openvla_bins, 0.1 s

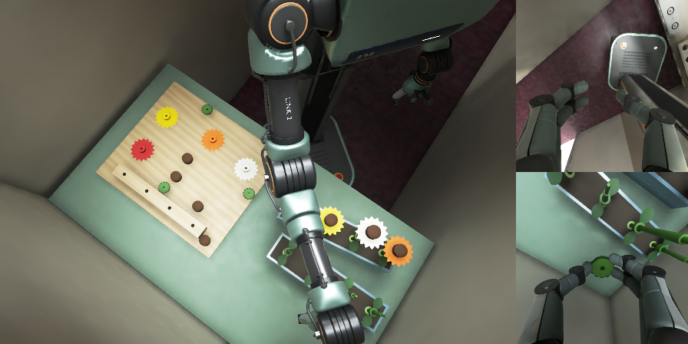R 152 345 900, 2 27 96, 100 -8 0, 23, tips 0 -21 145, 12 17 146, -12 20 147. L 497 -247 1264, 2 25 97, -96 29 -5, 39, tips 0 29 145, 12 -28 147, -12 -28 147. Base. Camera 1168, 1 -25 -97

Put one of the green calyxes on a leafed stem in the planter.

146 130 124 128 128 128 17 128 128 128 128 128 128 128 128 128 128 128 128 128 128 128 80 128 128 128 128 128 128 128 128 128 128 128 128
